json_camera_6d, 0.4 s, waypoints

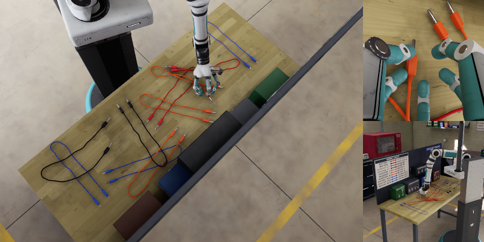R 124 -146 1431, 13 88 47, -98 6 17, 46, tips 0 -31 146, 29 -9 146, 18 25 146, -18 25 146, -31 -9 147. Base. Camera 1351, 4 -31 -95
{"arm": {"position": [0.124, -0.146, 1.431], "rotation": [-0.124, 0.481, -0.868, -0.984, 0.056, 0.172], "gripper": 0.046, "thumb": [0.000, -0.031, 0.146], "index": [0.029, -0.009, 0.146], "middle": [0.018, 0.025, 0.146], "ring": [-0.018, 0.025, 0.146], "little": [-0.031, -0.009, 0.147]}, "base": [0.000, 0.000, 0.000]}

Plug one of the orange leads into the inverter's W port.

{"arm": {"position": [0.131, -0.143, 1.428], "rotation": [0.064, 0.496, -0.866, -0.953, 0.288, 0.095], "gripper": 0.046, "thumb": [0.000, -0.031, 0.146], "index": [0.029, -0.009, 0.146], "middle": [0.018, 0.025, 0.147], "ring": [-0.018, 0.025, 0.146], "little": [-0.030, -0.010, 0.147]}, "base": [0.000, 0.000, 0.000]}
